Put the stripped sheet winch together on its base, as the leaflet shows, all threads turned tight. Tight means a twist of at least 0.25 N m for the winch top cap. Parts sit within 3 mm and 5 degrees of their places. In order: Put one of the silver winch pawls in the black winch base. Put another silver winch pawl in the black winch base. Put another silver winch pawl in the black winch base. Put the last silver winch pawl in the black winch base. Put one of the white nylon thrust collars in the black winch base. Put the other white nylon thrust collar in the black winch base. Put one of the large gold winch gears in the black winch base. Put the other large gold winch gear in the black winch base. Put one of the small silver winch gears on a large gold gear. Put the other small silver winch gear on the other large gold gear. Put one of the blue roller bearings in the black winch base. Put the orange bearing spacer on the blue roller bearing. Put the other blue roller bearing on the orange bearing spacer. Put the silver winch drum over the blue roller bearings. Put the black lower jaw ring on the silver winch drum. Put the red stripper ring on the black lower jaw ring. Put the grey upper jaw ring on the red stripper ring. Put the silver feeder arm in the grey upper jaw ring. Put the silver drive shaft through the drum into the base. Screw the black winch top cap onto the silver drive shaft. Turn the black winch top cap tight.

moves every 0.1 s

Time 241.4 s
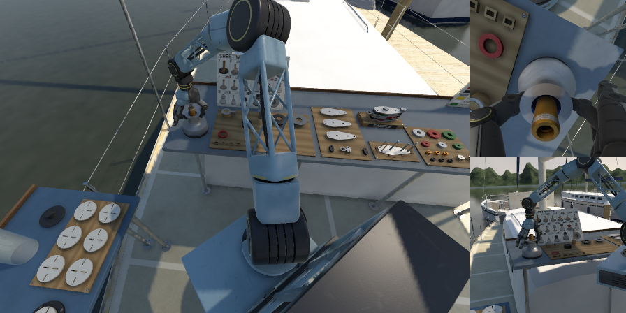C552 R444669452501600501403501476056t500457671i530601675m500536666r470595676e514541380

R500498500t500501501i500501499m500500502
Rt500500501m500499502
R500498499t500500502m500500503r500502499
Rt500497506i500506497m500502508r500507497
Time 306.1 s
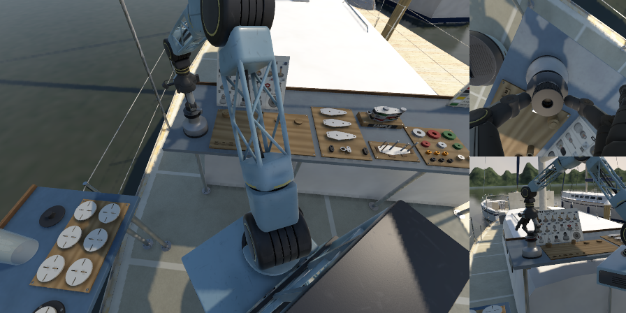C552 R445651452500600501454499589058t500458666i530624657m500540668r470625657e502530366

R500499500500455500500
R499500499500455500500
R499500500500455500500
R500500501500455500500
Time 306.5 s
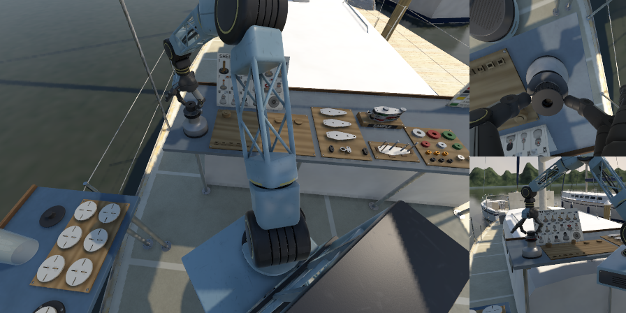C552 R445651452500600501412500547058t500458666i530624657m500540668r470625657e509532369

R500500500500455500500
R500500499500455500500e517508511
R500500500500455500500
R500500500500455500500
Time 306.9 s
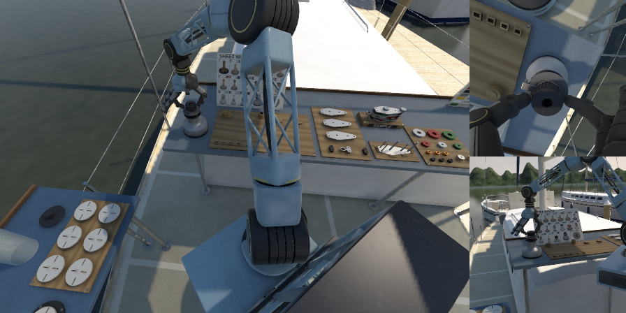C552 R445651452499600501404500471058t500458666i530624657m500540668r470625657e516534373

R499499499500455499500
R499500499500455499500
R500501500500455500500
R500500500500455500500e518511512
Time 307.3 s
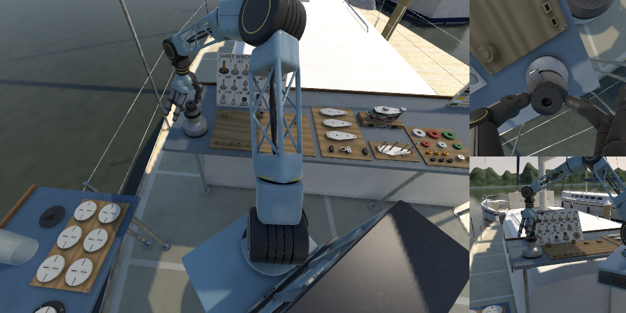C552 R444651452500600500444500417058t500458666i530624657m500540668r470625657e522538377

R500499499500455500500
R501500500500456500500
R501500499500470500500
hold
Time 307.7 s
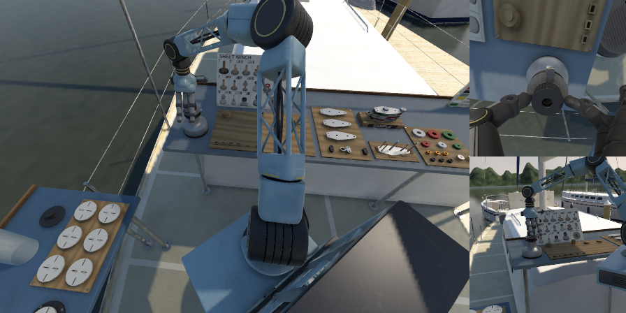C552 R445651452500600500498500400058t500458666i530624657m500540668r470625657e528542382

R499500500500499500500
hold
hold
hold
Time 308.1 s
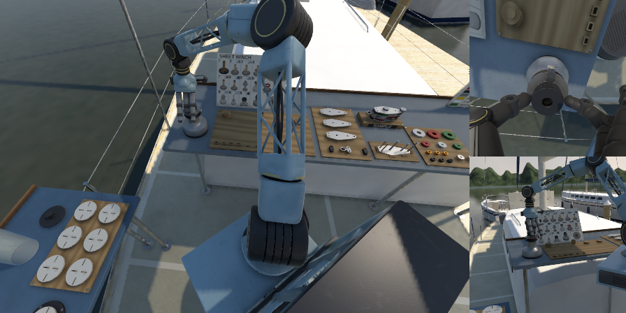C552 R444651452500600500502500400058t500458666i530624657m500540668r470625657e528543382

R500501500t500503496m500497496
R500503500t500505492m500495492
R500504500
R500504499500503500500t500502498m500500501
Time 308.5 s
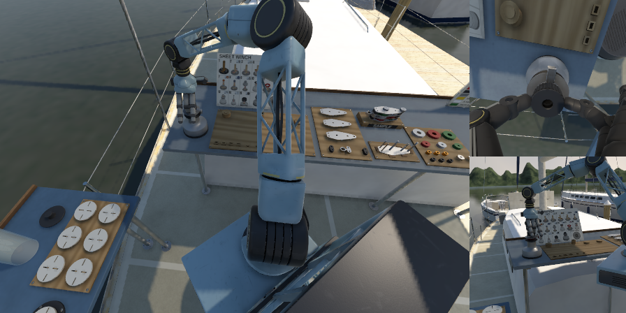C552 R444653452500600500502500400052t500461660i530624657m500536662r470625657e528543382

R500502499500519500500t500502504i500497503m500494501r500498502
R500500500500537500500t500506504i500494505m500487499r500494505
R500500500500546500500t500510501i500493506m500483495r500492507
R500501500500547500500i500492506r500492506e486491491
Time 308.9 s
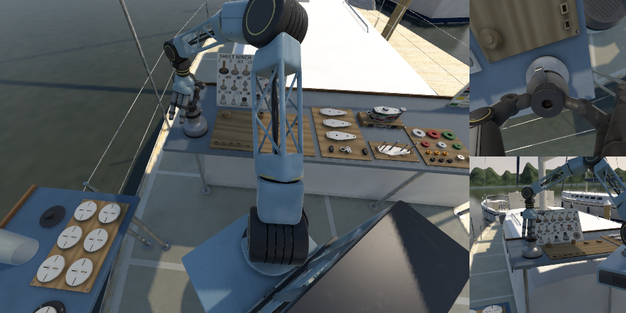C552 R444653452500600500449500414049t500462663i530618662m500534664r470619662e523539379

R500501500499546500500t500511496i500492506m500483492r500492506
R500501500499546501500i500492506r500492506
R500501500500547501500i500492505r500492505
R500501500500547500500i500492505r500492505
